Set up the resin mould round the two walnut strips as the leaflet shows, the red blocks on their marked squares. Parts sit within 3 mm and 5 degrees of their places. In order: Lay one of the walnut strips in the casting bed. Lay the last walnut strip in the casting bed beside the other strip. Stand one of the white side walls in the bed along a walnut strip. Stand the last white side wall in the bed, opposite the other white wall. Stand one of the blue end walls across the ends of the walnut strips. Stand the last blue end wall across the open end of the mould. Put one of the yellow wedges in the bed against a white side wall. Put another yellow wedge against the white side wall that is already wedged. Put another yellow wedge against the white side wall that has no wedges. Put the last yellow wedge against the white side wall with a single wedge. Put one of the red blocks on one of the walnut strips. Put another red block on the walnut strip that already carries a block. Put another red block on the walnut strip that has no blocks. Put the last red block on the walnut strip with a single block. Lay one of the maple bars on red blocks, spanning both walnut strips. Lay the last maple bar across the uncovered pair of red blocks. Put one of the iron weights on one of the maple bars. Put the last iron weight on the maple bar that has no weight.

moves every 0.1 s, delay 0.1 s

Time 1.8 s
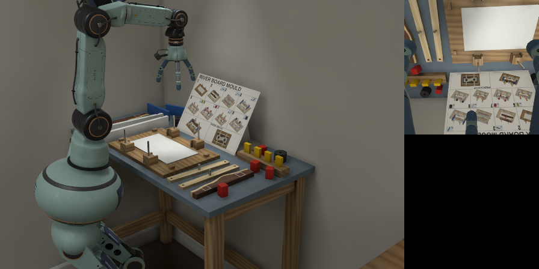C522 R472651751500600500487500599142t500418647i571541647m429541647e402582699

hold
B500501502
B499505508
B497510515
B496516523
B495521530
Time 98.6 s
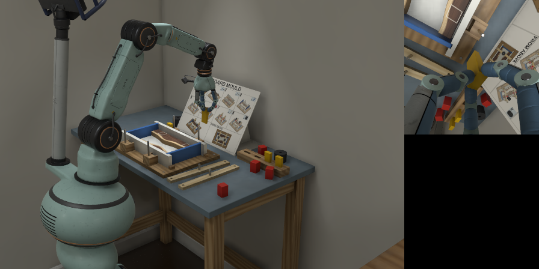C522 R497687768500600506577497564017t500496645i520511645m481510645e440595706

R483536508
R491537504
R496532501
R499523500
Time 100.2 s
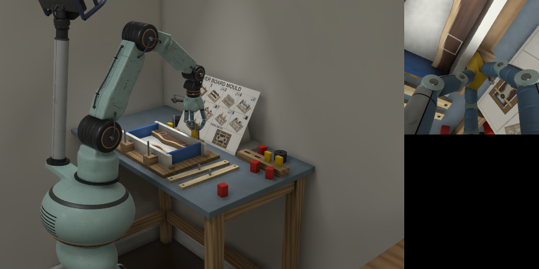C522 R489709770500600509576494564017t500496645i521511645m481510646e442598710

R501502499
R500502499500500499500
R499503500
R499504501498500499500
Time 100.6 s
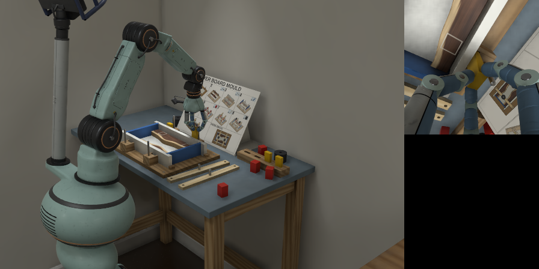C522 R489709770501600509576494564017t500496645i521511645m481510646e442598711

R499505502497500498500
R498505503497500498500
R498505502498500498500
R499505501498500498500
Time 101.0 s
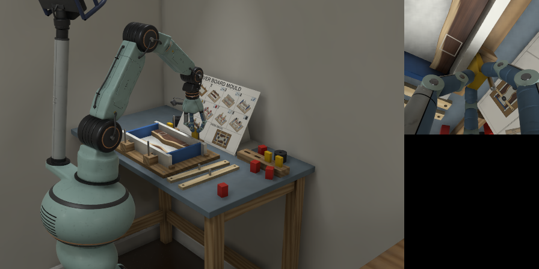C522 R488712771503600505576495564017t500496645i521511645m481510646e442599713

R499506501
R499506500
R499506500
R500505499
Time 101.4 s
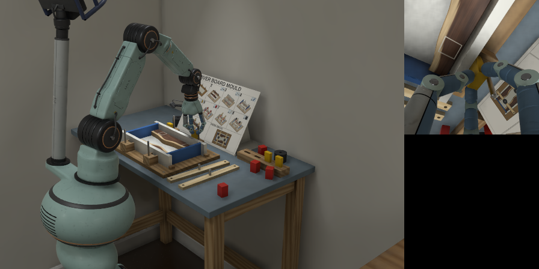C522 R488714771504600504576494564017t500496645i521511645m481510646e443600714

R500506500
R500506500
R499506500i473488484
R499505499
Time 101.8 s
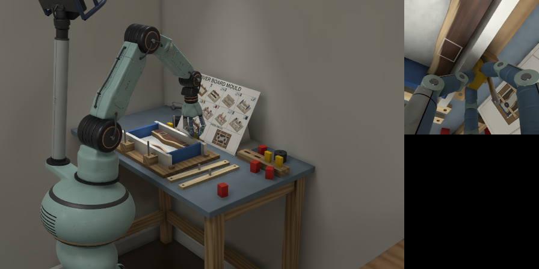C522 R488717771504600504576494564017t500496645i521511645m481510646e444601715

R500504499
Rt500514492
hold
hold
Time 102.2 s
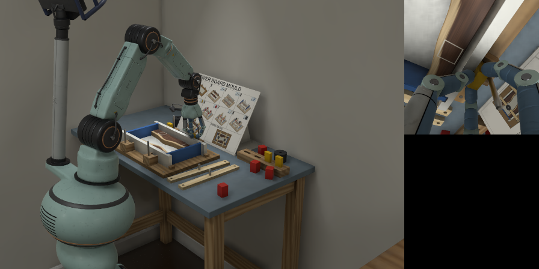C522 R488718770504600504576494564017t500496645i520511645m481510646e444601715

R500499501t500510495i480491490m520491490
R500498501t500503499i494497498m506497498
R500496500t500499500i501501500m499501500
R500495500t500497499i503502500m498502500
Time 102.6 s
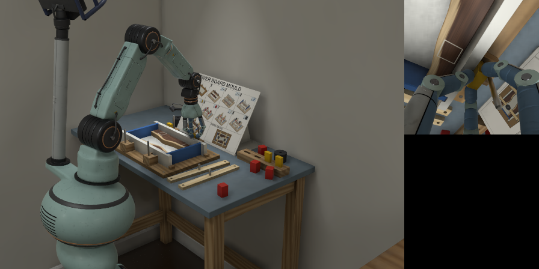C522 R488717771504600504576494564018t500495646i521512646m480510646e443600715

R500492500t500494500i504503500m496503500
R501486500t500472500i516510500m484510500
R504475498t500472501
R508468495i509505500m492505500
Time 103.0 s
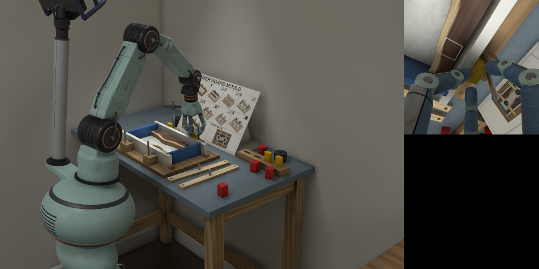C522 R488712771504600504576494564045t500478646i531518646m470516647e442598712

R516469491i499500500m501500500
R526475486i494497500m504498500
R538487481
R546497476499500500500
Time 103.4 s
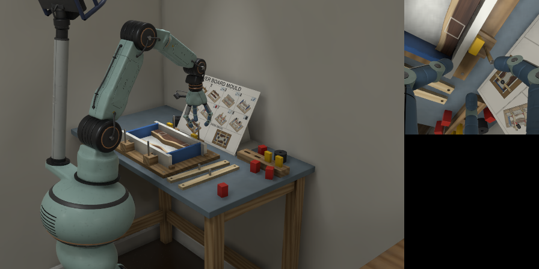C522 R497700766504600504576494564058t500464646i533519646m468518646e443597708

R552506473499500501500
R555511471499500501500
R556514470
R556514470498500500500
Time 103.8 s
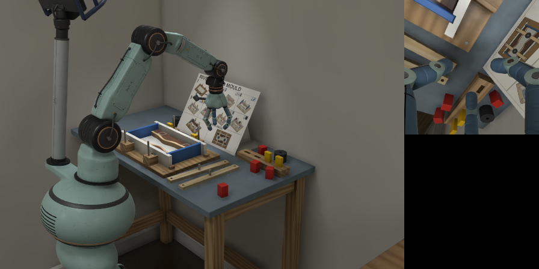C522 R520703754502600503576496565056t500464646i531518646m469518646e456604707

R556514471498500501500
R556515471
R555514471499500500500
R553513471
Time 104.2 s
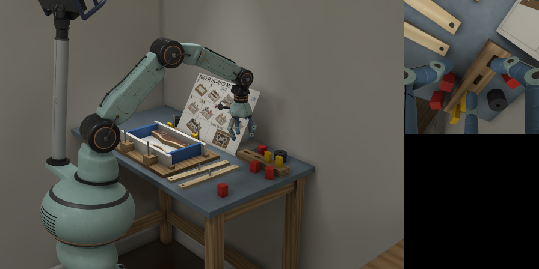C522 R544709741500600501576499565056t500464646i531518646m469518646e472617706

R546512475499499500500
R537510481
R525507487
R514504493
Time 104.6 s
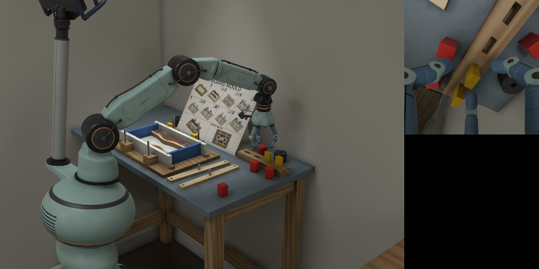C522 R562714731500600500576500565056t500464646i531518646m469518646e483631703

R507501497
R504500499
hold
hold
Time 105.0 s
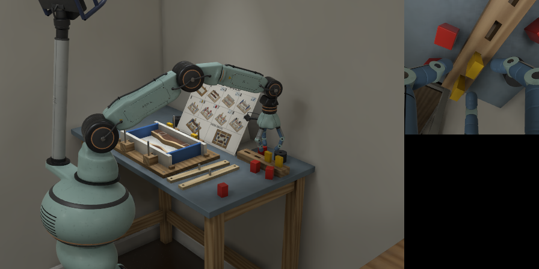C522 R565714730500600500576500565056t500464646i531518646m469518646e485633703

hold
R500507500t500504500i496498500m504498500
R500513500
R500515500i497498500m504498500
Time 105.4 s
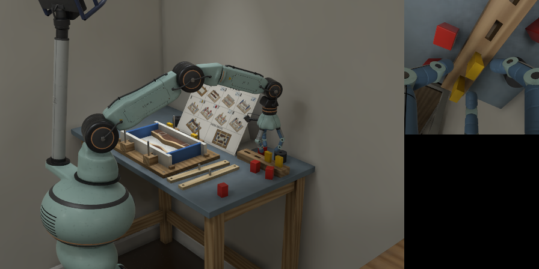C522 R565717730500600500576500565050t500467646i528517646m471517646e485633703

R500513500t500504500i497498500m504498500
R500507500i497498500m504498500
Rt500503500i497498500m504498500
Rt500503500i497498500m504498500
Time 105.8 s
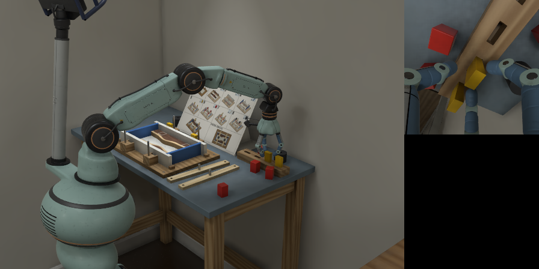C522 R565720730500600500576500565041t500471646i525515646m475514646e486635703

Rt500503500i497498500m504498500
Rt500503500i497498500m504498500
Rt500503500i497498500m504498500
Rt500503501i501500500m499500500
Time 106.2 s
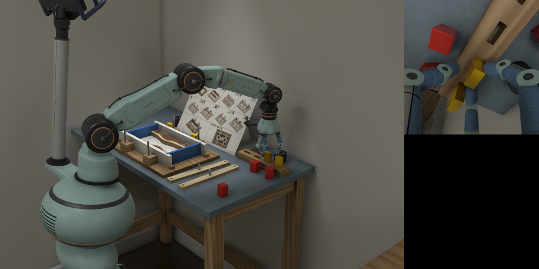C522 R565720730500600500576500565034t500475646i523513646m479512647e486634703

Rt500503501i501501500m499500500
Rt500504501
Rt500505500
Rt500506500
